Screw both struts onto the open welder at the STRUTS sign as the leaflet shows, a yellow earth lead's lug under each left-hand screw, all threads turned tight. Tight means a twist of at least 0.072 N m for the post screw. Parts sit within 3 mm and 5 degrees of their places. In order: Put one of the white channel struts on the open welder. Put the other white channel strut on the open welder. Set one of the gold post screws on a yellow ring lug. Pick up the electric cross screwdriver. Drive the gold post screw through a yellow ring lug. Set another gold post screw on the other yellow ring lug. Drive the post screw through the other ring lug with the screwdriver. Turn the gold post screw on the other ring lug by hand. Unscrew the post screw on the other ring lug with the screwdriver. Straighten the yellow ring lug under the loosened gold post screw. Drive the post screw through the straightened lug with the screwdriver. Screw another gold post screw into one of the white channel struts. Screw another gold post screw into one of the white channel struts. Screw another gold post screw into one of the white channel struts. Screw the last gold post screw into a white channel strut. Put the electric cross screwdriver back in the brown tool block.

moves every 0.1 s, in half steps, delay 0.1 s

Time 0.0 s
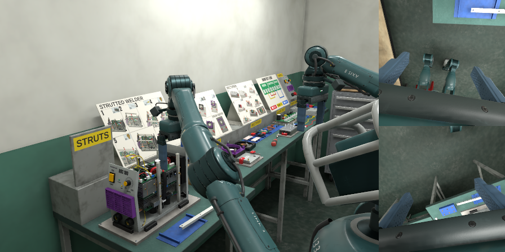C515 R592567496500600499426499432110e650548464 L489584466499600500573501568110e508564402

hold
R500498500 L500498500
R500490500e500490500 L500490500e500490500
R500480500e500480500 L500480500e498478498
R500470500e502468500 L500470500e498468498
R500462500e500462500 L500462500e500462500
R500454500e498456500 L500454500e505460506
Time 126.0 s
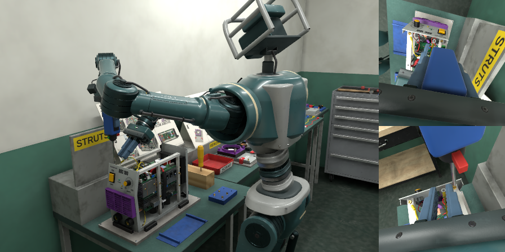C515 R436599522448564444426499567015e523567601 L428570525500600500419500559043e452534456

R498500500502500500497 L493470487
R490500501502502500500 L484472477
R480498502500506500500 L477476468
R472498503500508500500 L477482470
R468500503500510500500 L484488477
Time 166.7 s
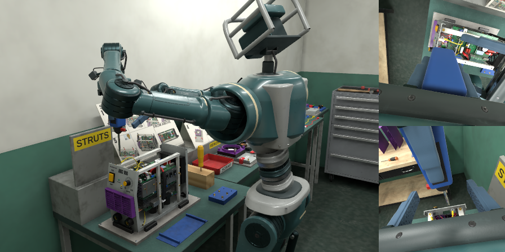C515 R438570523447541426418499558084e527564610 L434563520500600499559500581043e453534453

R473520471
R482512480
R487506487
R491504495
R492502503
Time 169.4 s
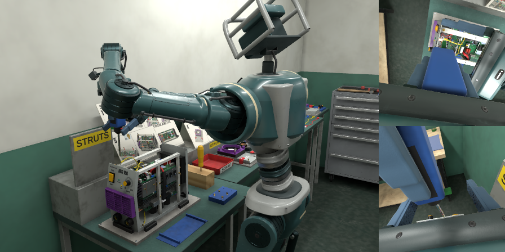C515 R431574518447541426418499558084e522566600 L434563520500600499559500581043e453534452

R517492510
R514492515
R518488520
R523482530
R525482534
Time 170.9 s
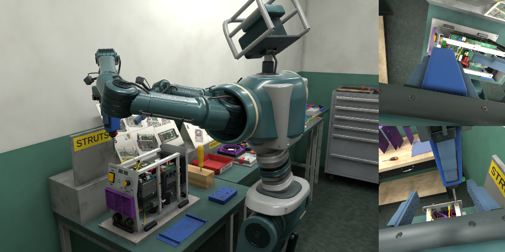C515 R441568529447541426418499558084e529564614 L428568524500600499559501581043e451535457

L500502500
hold
hold
L500504500
L498512500
L498516500
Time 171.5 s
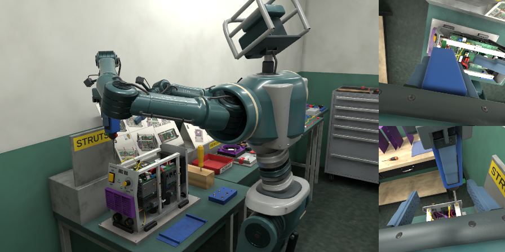C515 R441568529447541426418499558084e529564614 L428570524500600499559501581043e451535457

L500514500
L500512500
L500510500
L500508500
L500512500
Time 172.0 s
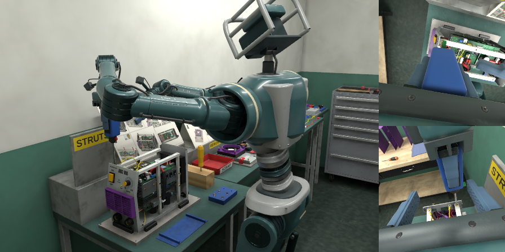C515 R441567529447541426418499558084e529563614 L428573524500600499559501581043e451537456

hold
L500514500
hold
hold
hold
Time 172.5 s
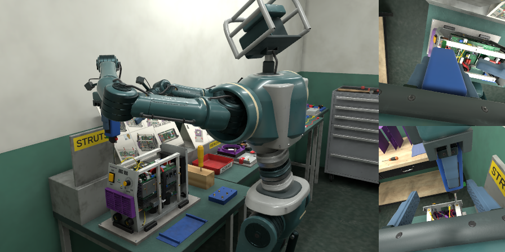C515 R441568529447541426418499558084e529564614 L428573524499600499559501581043e451537456

hold
hold
hold
hold
L498516500
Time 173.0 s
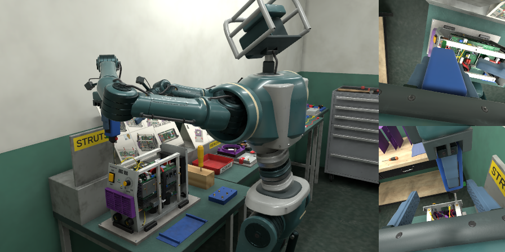C515 R441568529447541426418499558084e529564614 L428572524499600499559501581043e451537456

hold
hold
hold
hold
L498514500500502498500
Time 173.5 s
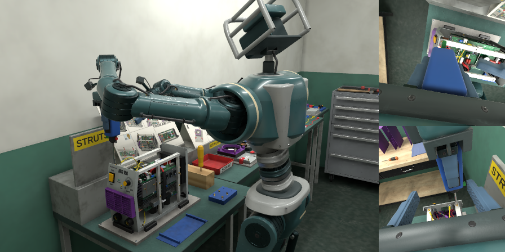C515 R441567529447541426418499558084e529564614 L428572524499600499559501581043e451537456

hold
L500514500500500498500
L500514500
hold
hold
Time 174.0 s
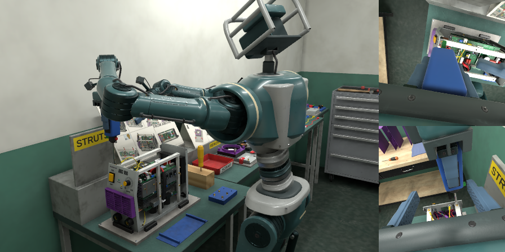C515 R441567529447541426418499558084e529564614 L428572524499600499559501581043e451537456

hold
hold
hold
hold
hold
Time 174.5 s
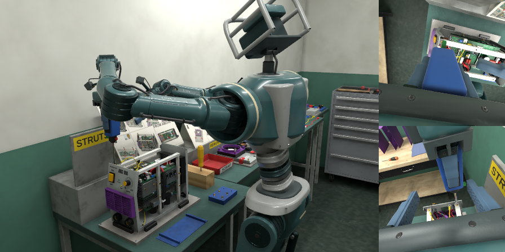C515 R441567529447541426418499558084e529564614 L428572524499600499559501581043e451537456

hold
hold
hold
hold
hold
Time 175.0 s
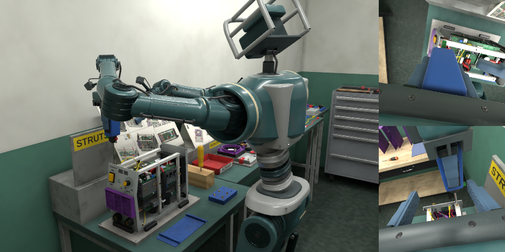C515 R441567529447541426418499558084e529564614 L428572524499600499559501581043e451537456

hold
hold
hold
hold
hold
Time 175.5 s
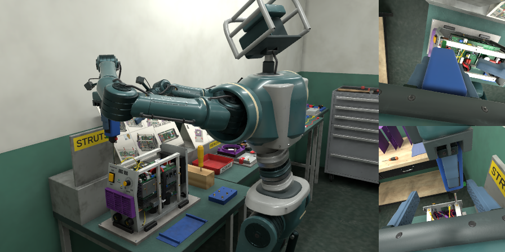C515 R441567529447541426418499558084e529564614 L428572524499600499559501581043e451537456

hold
hold
hold
hold
hold
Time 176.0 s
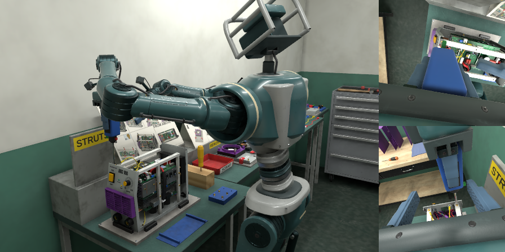C515 R441567529447541426418499558084e529564614 L428572524499600499559501581043e451537456

hold
hold
hold
hold
hold
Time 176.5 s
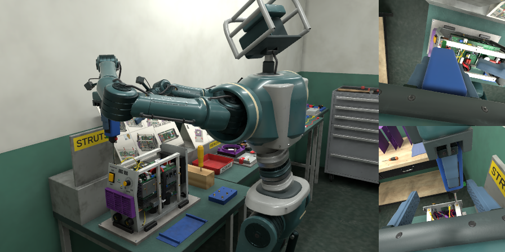C515 R441567529447541426418499558084e529564614 L428572524499600499559501581043e451537456

hold
hold
hold
hold
hold
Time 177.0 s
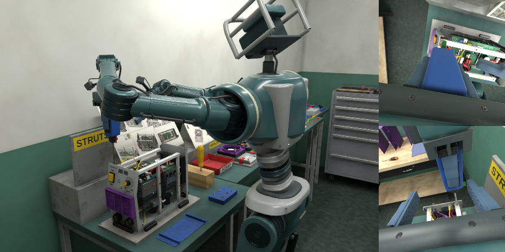C515 R441567529447541426418499558084e529564614 L428572524499600499559501581043e451537456

hold
hold
hold
hold
hold
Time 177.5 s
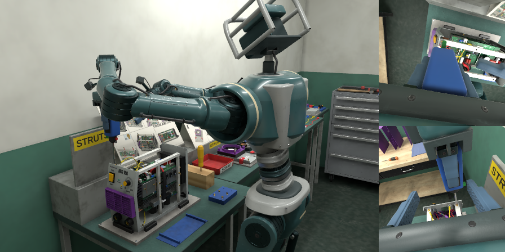C515 R441567529447541426418499558084e529564614 L428572524499600499559501581043e451537456

hold
hold
hold
hold
hold
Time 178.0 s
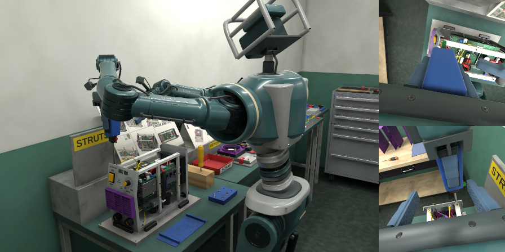C515 R441567529447541426418499558084e529564614 L428572524499600499559501581043e451537456

hold
L500512500
L500508500
L498506500
L500502500
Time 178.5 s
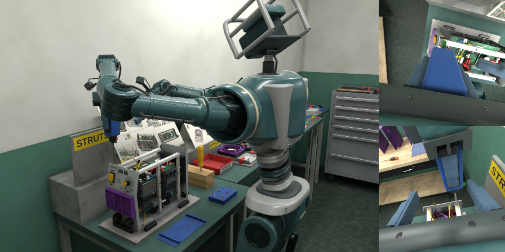C515 R441568529447541426418499558084e529564614 L428572524500600499559501581043e451537456

L500500500
hold
L500498500
L500496500
L500494500
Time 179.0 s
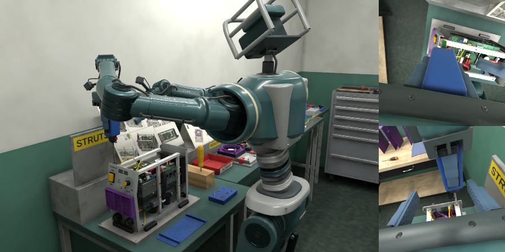C515 R441568529447541426418499558084e529564614 L428572524500600499559501581043e451537456

hold
L502492500
hold
L500494502
Le502492500
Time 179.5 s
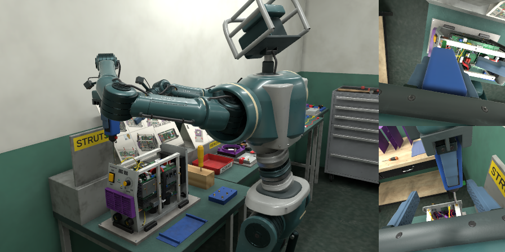C515 R441568529447541426418499558084e529563614 L428571524500600499559501581043e451536456

L500496500
hold
hold
hold
L500490500
L502480500
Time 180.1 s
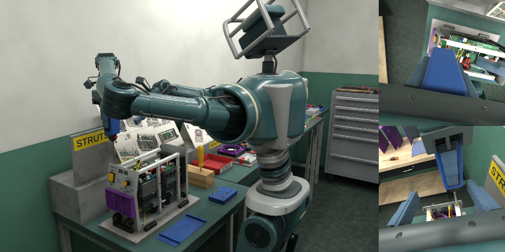C515 R441568529447541426418499558084e529564614 L428571524500600499559501581043e451535456

L504472498
L509470493
L521474486
L530478481
R499504490 L528484481
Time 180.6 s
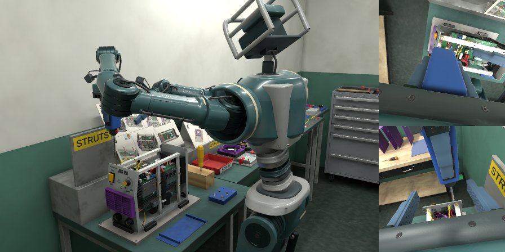C515 R441568529447541426418499558084e529564614 L430565523500600499559501581043e452534456

R498510476 L521488486
R490518459 L509494491
R483522449
R477524450
R476522460
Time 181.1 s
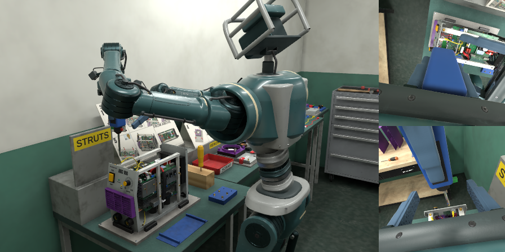C515 R439571522447541426418499558084e526564608 L434563520500600499559501581043e453534452

R481514474 L502498502
R490508485
R499504490
R507502493
R509500493
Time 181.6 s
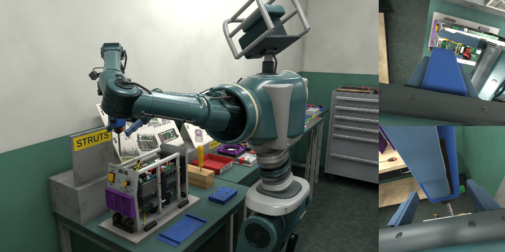C515 R435574515447541426418499558084e523565602 L434563520500600499559500581043e453534453

R508500495
R507500493
R509498493
R509498493
R508498495
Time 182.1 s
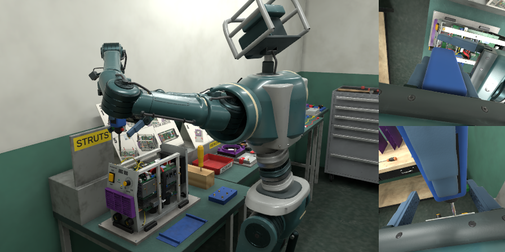C515 R437574514447542426419499558085e523565603 L435563520501600499559500581043e453534453

R506500497
R504500498
hold
hold
hold
R496500504
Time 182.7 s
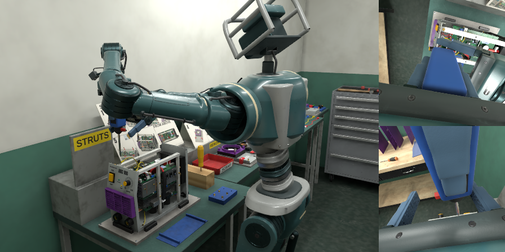C515 R438574513447541426418499558084e523565603 L434563520501600499559500581043e453534453

R493498513
R494494523 L500498500
R499488530
R510482541
R521478548
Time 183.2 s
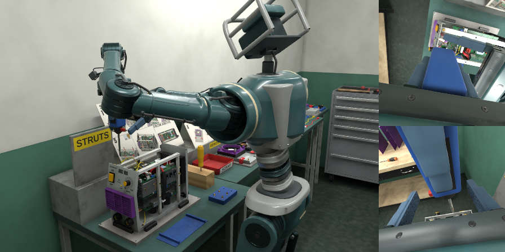C515 R437573518447541426418499558084e524565604 L434563520500600499559500581043e453534453

R525476548 L498498498500496500500
R524480540500500500460 L496496496500490500500
R513496527500500498460 L493496495498482500500
R502516516502500498460 L494496497498476500500
R491536513506502495460 L492498497498470502500
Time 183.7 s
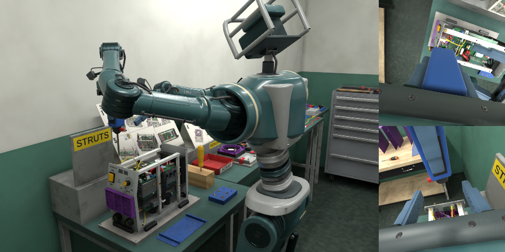C515 R442569528447542426419500558065e529564614 L433563519500600499551501586043e453534452

R483554514511502491460 L492496497498466502500
R477572510515502486463 L491496495496462502500
R472584505519502484500 L492496497496460502500e504482502
R470588499521500486500 L490498497498460502500e508476497
R473582491521498488500 L492496497498460502500e506482499
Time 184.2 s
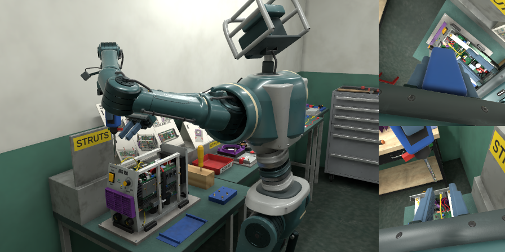C515 R436586530451556433419500559022e527565610 L431562518499600496520504598043e453532453

R479570486517498490500 L491498495498460502500e502492502
R485556485509498493500 L492498497498460502500
R489538489504500498500 L490496499500462502500
R495526492 L492496499500462502500
R498512496 L492498499502460502500
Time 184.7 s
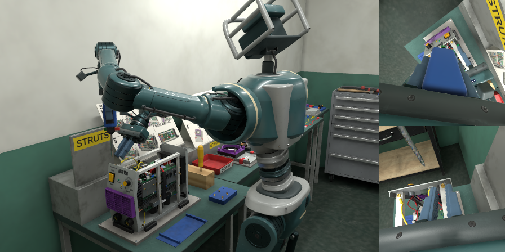C515 R431601527456565438418499558014e522568598 L428562517499600495484505599043e454530453

L492498499502460502500
L490498499502460502500
R500500500 L490498499502460502500
L492498501504460500500
L492498499504462500500
